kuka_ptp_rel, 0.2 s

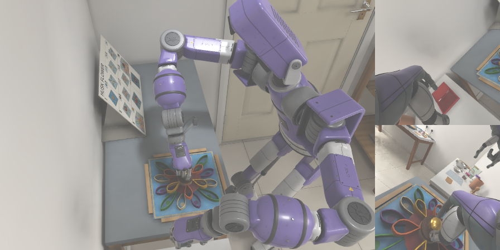R joints 131 37 -121 111 -81 27 166, 450 -15 67, 0 1 -100, 19 98 1, 14, tips 14 27 124, 16 67 126, 6 45 64, -10 42 57. L joints 119 64 -77 94 90 -65 0, 578 283 221, 1 0 -100, -87 50 -1, 41, tips 15 -8 124, 15 -85 125, 6 -43 74, -10 -41 66. Torso joints 389. Base. Camera 742 635 1106, -29 -61 -74, -90 43 -1

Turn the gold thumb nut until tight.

R: GRIP(0.2)
R: SET_thumb({thumb_x -0.5, thumb_y -3.2, thumb_z 0.3})
R: SET_index({index_x -0.5, index_y 3.0, index_z 0.8})
L: GRIP(40.5)
